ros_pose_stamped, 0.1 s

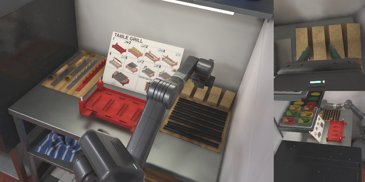R 801 -337 77, 48 -14 -87, -27 -96 0, 64. Base. Camera -440 -106 982, 78 8 -62, 15 -99 6
pose: {position: {x: 0.8010, y: -0.3370, z: 0.0771}, orientation: {x: 0.957, y: -0.133, z: 0.255, w: 0.036}}
gripper: {position: 0.0639}
base: {forward: 0.0000, left: 0.0000, turn_left: 0.000}

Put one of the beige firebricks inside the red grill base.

pose: {position: {x: 0.8186, y: -0.3426, z: 0.0457}, orientation: {x: 0.957, y: -0.133, z: 0.255, w: 0.036}}
base: {forward: 0.0001, left: 0.0000, turn_left: 0.000}
